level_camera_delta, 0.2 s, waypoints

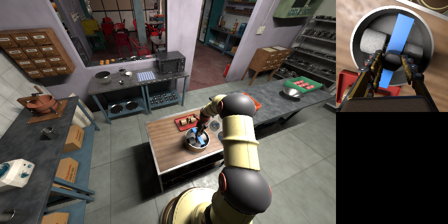R 274 855 550, 0 100 0, -76 0 -65, 41. Base. Camera 1026, 0 72 69, 100 0 0

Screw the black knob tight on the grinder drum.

R500501500500535500511 B500500500
